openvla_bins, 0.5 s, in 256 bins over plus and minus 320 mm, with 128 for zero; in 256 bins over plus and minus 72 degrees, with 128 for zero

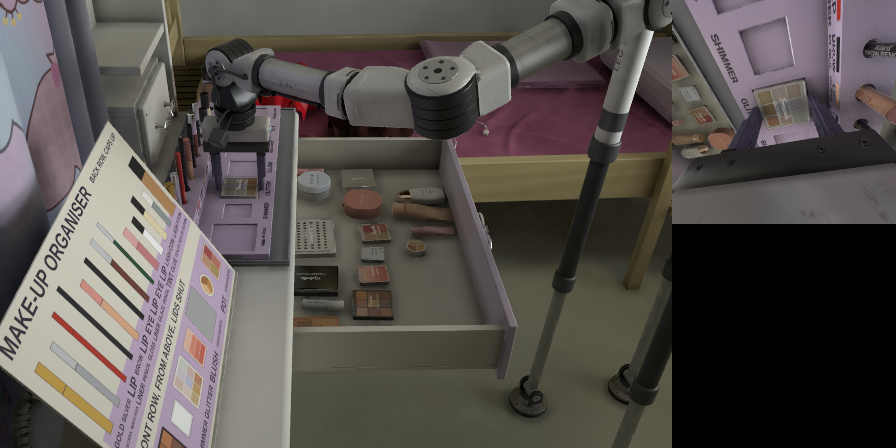R -171 -74 1216, -2 81 58, -100 0 -4, 64. Base. Camera 804, 2 -81 -58

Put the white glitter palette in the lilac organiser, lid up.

128 128 128 128 128 128 183 128 128 128
